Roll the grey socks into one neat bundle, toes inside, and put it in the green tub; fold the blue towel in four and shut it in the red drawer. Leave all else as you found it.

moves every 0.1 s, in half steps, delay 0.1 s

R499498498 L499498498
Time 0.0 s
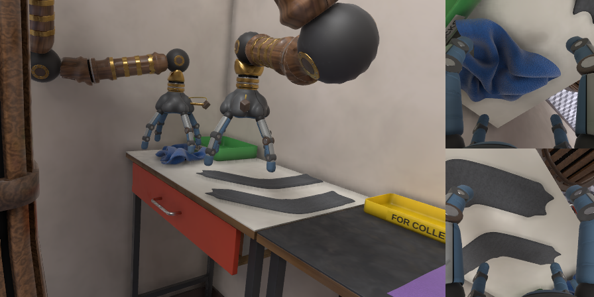C511 R517549476500600500435500576195t500390679i609500679m500609679r391500679e540485375 L462558548500600500565500424195t500610679i610500679m500390679r390500679e364499514

Li503500499r497500499
Li513500495r487500495
Li523500489r477500489
Li529500483r471500483
Li523500484r477500484
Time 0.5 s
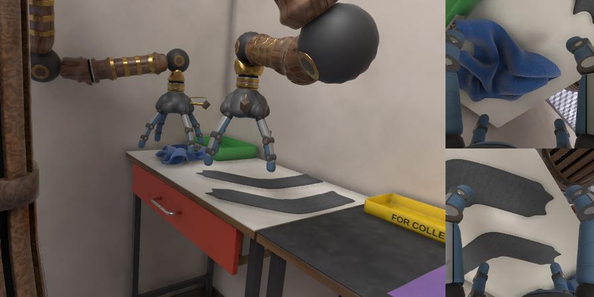C511 R517549476500600500435500576195t500390679i609500679m500609679r391500679e540484375 L462558548500600500565500424195t500610679i627500672m500390679r373500672e364499514

hold
Li507500494r493500494
hold
hold
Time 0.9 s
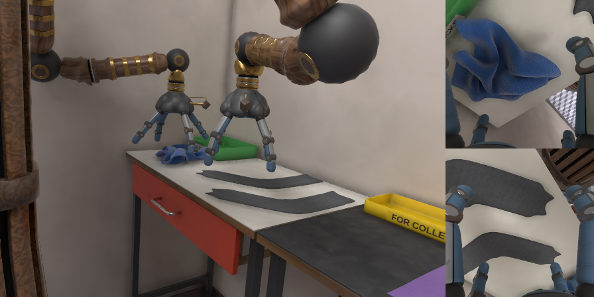C511 R517549476500600500435500576195t500390679i609500679m500609679r391500679e540484375 L462558548500600500565500424195t500610679i646500658m500390679r354500658e364499514

Ri503500499r497500499
Ri513500494r487500494
Ri523500489r477500489
Ri526500486r474500486
Ri522500486r478500486
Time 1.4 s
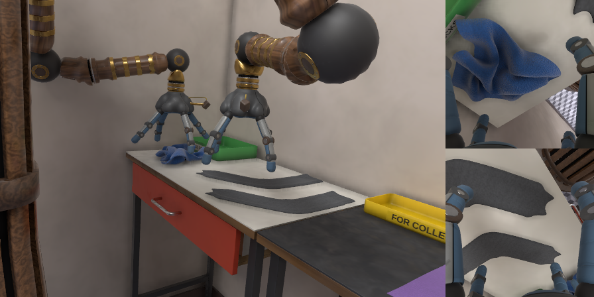C511 R517549476500600500435500576195t500390679i621500674m500609679r379500674e540484375 L461558548500600500565500424195t500610679i646500657m500390679r354500657e364499514

Ri515500488r485500488
hold
hold
R502498496t500501500 L501494495t500499500m500501500
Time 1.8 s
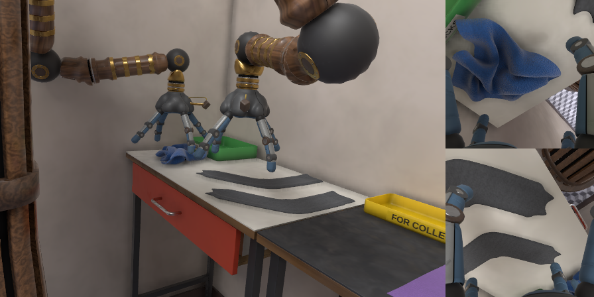C511 R517549476500600500435500576195t500390679i644500659m500609679r356500659e540484375 L462558548500600500565500424195t500610679i646500657m500390679r354500657e364499514

R515496494t500506500m500494500 L511474484t500494500m500506500
R531492489t500511500m500489500 L526454473t500488500m500512500
R544490483502500499500t500511500m500489500 L537446464502504499500t500489500m500512500e534504510
R550488482503500498500t500509500m500489500 L544446456503512498500t500491500m500511500e534500515
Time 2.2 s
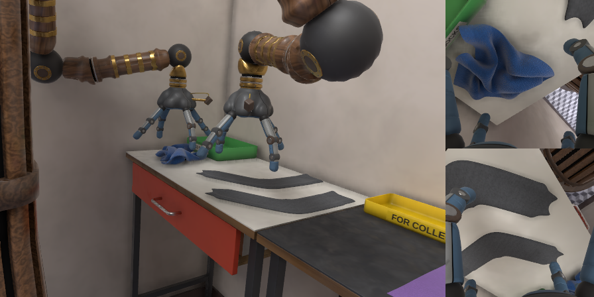C511 R521549475500600500435500576187t500397679i646500657m500603679r355500657e541483373 L464552546500600500565500424187t500603679i646500657m500397679r354500657e366500514

R556484481507500496500t500506500m500489500 L549448450506522494500t500494500m500511500e532498516
R558484480508500493500t500505500m500489500 L549454450508526490500t500495500m500511500e529496518
R536490486t500505500m500489500 L530472468506518494500t500495500m500511500
R509496495502500499500t500507500m500489500 L509490488501508497500t500493500m500511500
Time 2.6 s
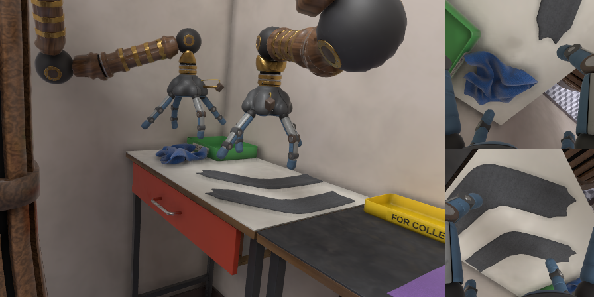C511 R533546471503600504435499576163t500407679i646500657m500589679r354500657e545480365 L475541536504600504553501415162t500593679i646500657m500411679r354500657e373499517

Rt500508500m500489500 Lt500492500m500511500
Rt500508500m500489500 Lt500492500m500511500
Rt500508500m500489500 Lt500492500m500512500
Rt500508500m500489500 Lt500492500m500512500
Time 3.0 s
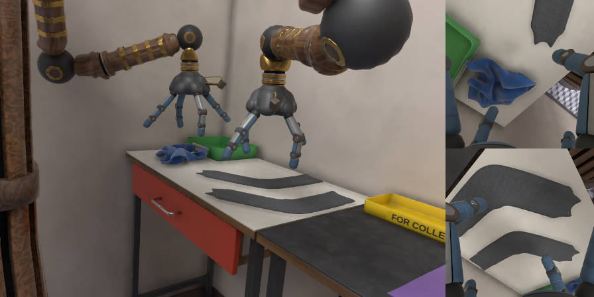C511 R535545471503600505435498576141t500416679i646500657m500576679r354500657e545479364 L476540534506600504550501414140t500584679i646500657m500424679r354500657e373499518

Rt500508500m500488500 Lt500492500m500512500
R498498497t500508500m500488500 Lt500492500m500512500
Rt500508500m500488500 L496498498t500492500m500512500
R499498498t500510500m500487500 Lt500489500m500512500
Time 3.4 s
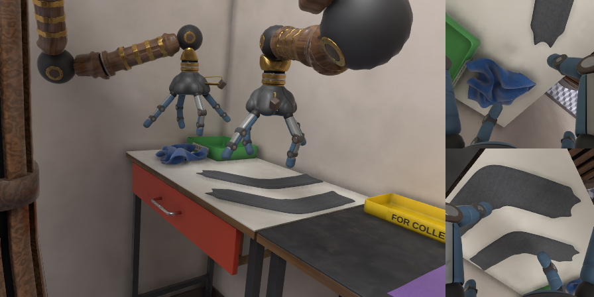C511 R535545471503600505435499576117t500426679i646500657m500563679r354500657e545479364 L477540534506600504550501414115t500574679i646500657m500438679r354500657e373499518

Rt500511500m500487500 Lt500488500m500513500
Rt500512500m500487500 Lt500488500m500513500
Rt500512500m500487500 Lt500487500m500513500
Rt500513500m500487500 Lt500487500m500513500
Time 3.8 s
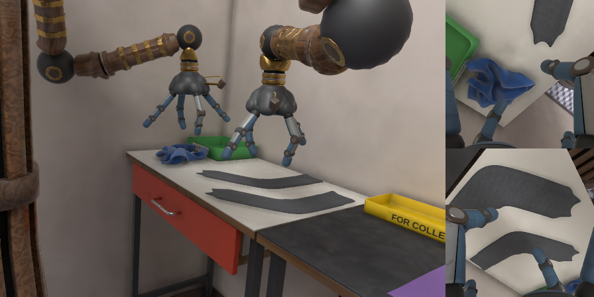C511 R535545471503600505435499576089t500439679i646500657m500548679r354500657e545479364 L476540534506600504550501414087t500560679i646500657m500453679r354500657e373499518

Rt500513499m500494499 Lt500487500m500506500
Rt500513499m500493499 Lt500487500m500506500
Rt500513500 Lt500487499
R500498500t500511500 Lt500497499i499500501m500507498r501500501
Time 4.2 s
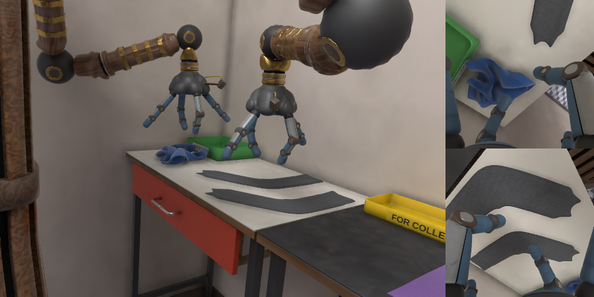C511 R535545471503600505435499576062t500455679i646500657m500537679r354500657e545479364 L476540534506600504550501414060t500543679i646500657m500464679r354500657e373499518

R504496502502502499500t500503499i499500501m500492498r501500501 Lt500492496i497500503m500515493r503500503
R511494510503506498500t500501500i501500500m500499500r499500500 Lt500496500i499500500m500500499r501500500
R519488521504510495500t500503499i500500501m500496499r500500501e494508517 Lt500495499i499500501m500504499r501500500
R529484529506514494500t500511496i495500505m500490495r505500505e491512524 Lt500493497i496500503m500508496r504500503
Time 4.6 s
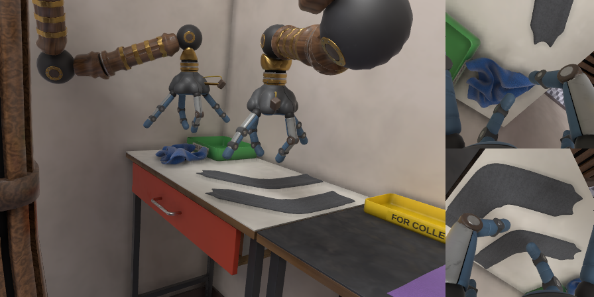C511 R536545472504600506437498577047t500464678i646500658m500530678r354500658e545480365 L476540534506600504550501414039t500534677i644500659m500475675r356500659e373499518

R535480535506518494500t500502500i499500501m500503501r501500501e490512527 Lt500501501i502500499m500495502r498500498
R544478539508522493500i501500499r499500499e486514531 Lt500502502
R552476541508526490500t500496503e483518533
R553474538510532489500e481520535 Lt500501501
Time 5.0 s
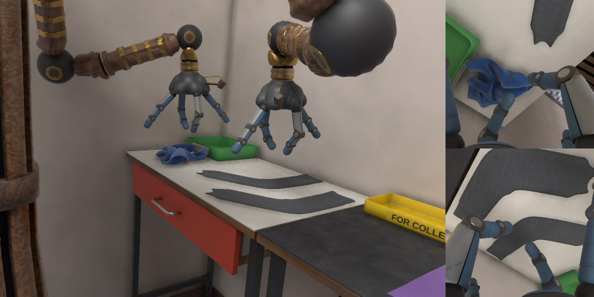C511 R545541480509599509448497585042t500468678i644500659m500530678r356500659e542482370 L476540534506600504550501414041t500532678i644500659m500471677r356500659e373499518

R558474535511536491500e477520537
R562478531509538492500e473522537
R562482522508540493500e471522538
R561486513508542493500e468524535
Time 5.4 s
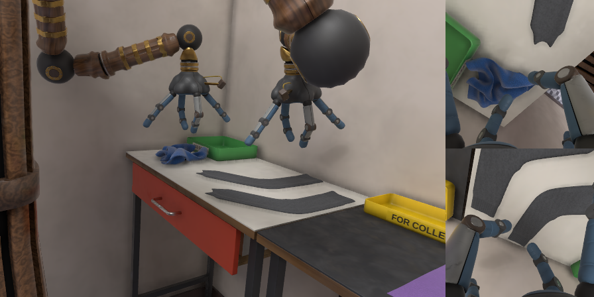C511 R558536488517598512472493596047t500467679i645500659m500533679r355500659e537487378 L476540534506600504550501414046t500533679i646500658m500467678r354500657e373499518

R559494502507544496500e465524535
R553502492505544497500e464524533
R550510482503544498500e463522531
R545518474499544498500e463522529
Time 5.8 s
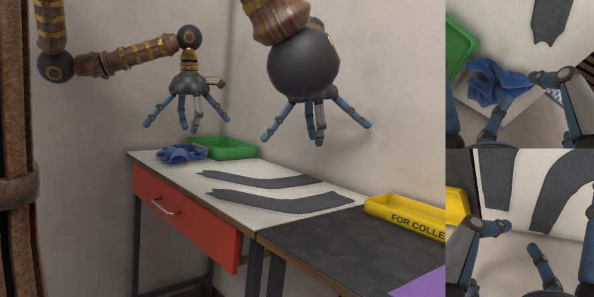C511 R571534490522597509504490599047t500467679i645500659m500533679r355500659e530492385 L476540534506600504550501414046t500533679i646500658m500467678r354500657e373499518

R535526465497544499500e464520526
R528530460497542502500e464518521
R520532456495538503500e466516518
R513536455494534501500e469514514
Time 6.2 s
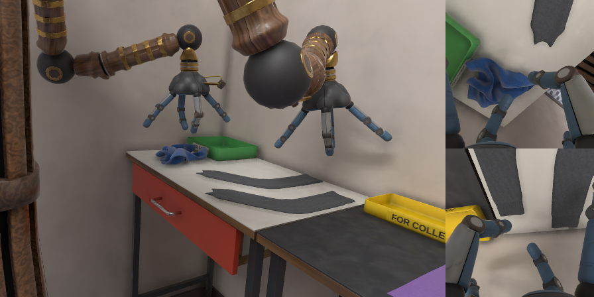C511 R580540483522598500537492593047t500467679i645500659m500533679r355500659e522497390 L476540534506600504550501414046t500533679i646500658m500467678r354500657e373499518

R509534455494530501500e472512512
R503532459492526502500e477510511
R502528464494522501500e483508510
R499522470494516501500e487506505
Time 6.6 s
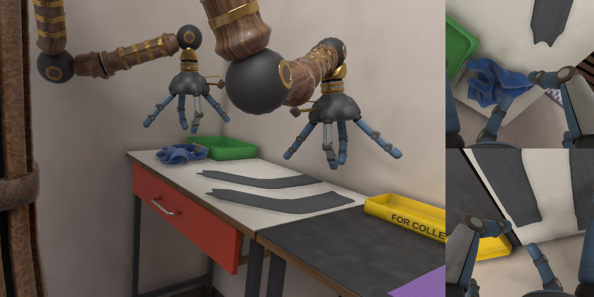C511 R582548473518598491558497582047t500467679i645500659m500533679r355500659e515500393 L476540534506600504550501414046t500533679i646500658m500467678r354500657e373499518

R500514477496512500500e493502504
R498508485e496500505
R496504493498502501500
hold
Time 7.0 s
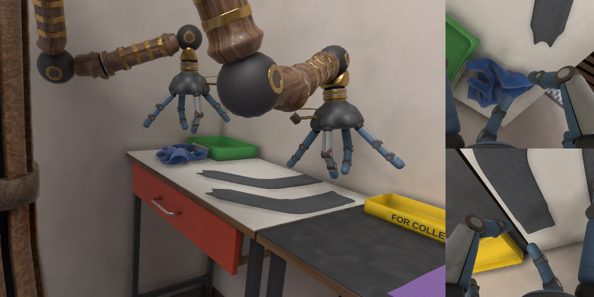C511 R582552468516598486565500576047t500467679i645500659m500533679r355500659e512501393 L476540534506600504550501414046t500533679i646500658m500467678r354500657e373499518

hold
hold
hold
L498500497
L498504492500502500500
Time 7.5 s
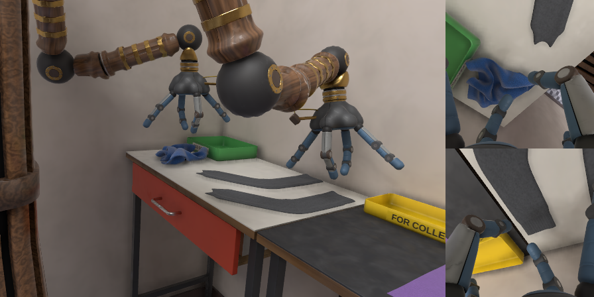C511 R582552468516598486565501576047t500467679i645500659m500533679r355500659e512501393 L476540534506600504550501414046t500533679i646500658m500467678r354500657e373499518

L495506487498504501500e503506489
L493508483498506501500e501510483
L492510479498508501500e499510479
L491512477498510501500e498510478
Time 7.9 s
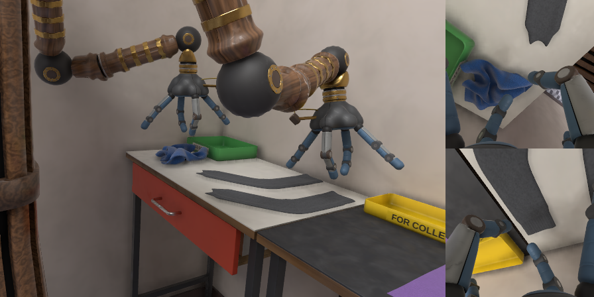C511 R582552468516598486565501576047t500467679i645500659m500533679r355500659e512501393 L475542531505600503547500412046t500533679i646500658m500467678r354500657e372500515

L492512475497512499500e499510475
R499498498 L494512471497514499500e499512470
L496512465497514499500e503514466
L496512463496514500500e504514463
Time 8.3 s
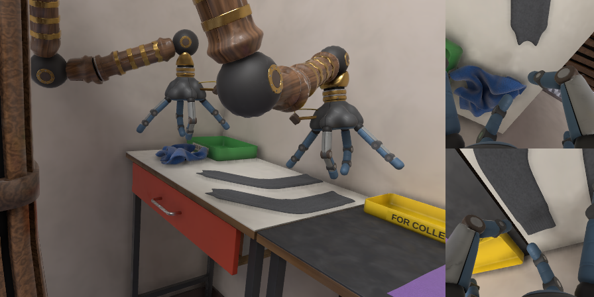C511 R582552468516598486565501576047t500467679i645500659m500533679r355500659e512501393 L474545526506600500538498408046t500533679i646500658m500467678r354500657e371503510

L500512461495516499500e506514459
L503510461496518498500e507516456
L506506459498520497500e510516454
L511502459497520495500e515516454
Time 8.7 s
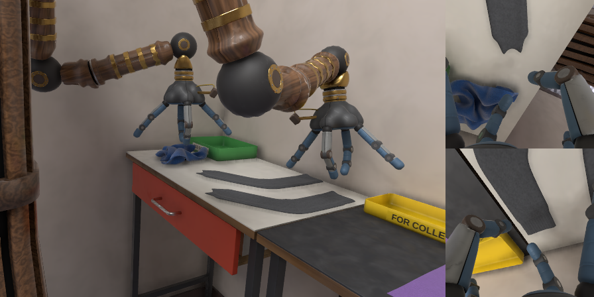C511 R582552468516598486565501576047t500467679i645500659m500533679r355500659e512501393 L475548517507600496526495404046t500533679i646500658m500467678r354500657e371505501

L517500458496520493500e518516452
L520496458496520493500e523514452
L523490461499522494500e527512451
L530486464499522491500e531512454
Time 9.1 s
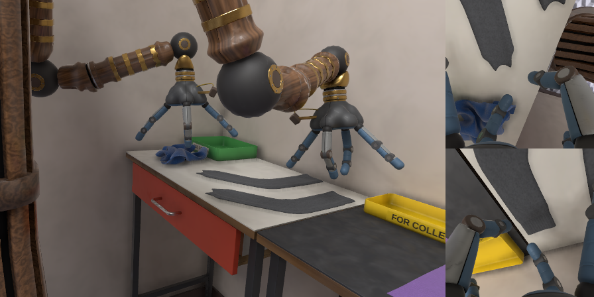C511 R582552468516598486565501576047t500467679i645500659m500533679r355500659e512501393 L479547508512599492510491401046t500533679i646500658m500467678r354500657e373508491

L534482466501522490500e532512456
L534478471503522489500e534510459
L537474476503522489500e536508463
L540472481504520486500e538506466
